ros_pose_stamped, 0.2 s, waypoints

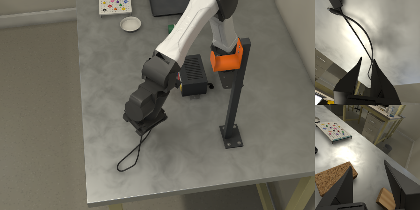R 289 -370 119, 80 48 -35, 60 -63 50, 75. L 354 532 55, 33 -2 -95, -56 80 -21, 26. Camera 419 1267 1118, -7 -60 -80, -99 15 -2
right_pose: {position: {x: 0.2893, y: -0.3701, z: 0.1187}, orientation: {x: 0.700, y: 0.429, z: 0.570, w: 0.005}}
right_gripper: {position: 0.0750}
left_pose: {position: {x: 0.3542, y: 0.5317, z: 0.0546}, orientation: {x: -0.309, y: 0.937, z: -0.063, w: 0.153}}
left_gripper: {position: 0.0261}

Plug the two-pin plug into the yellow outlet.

left_pose: {position: {x: 0.3365, y: 0.4865, z: 0.0506}, orientation: {x: -0.281, y: 0.938, z: -0.179, w: 0.096}}
left_gripper: {position: 0.0223}
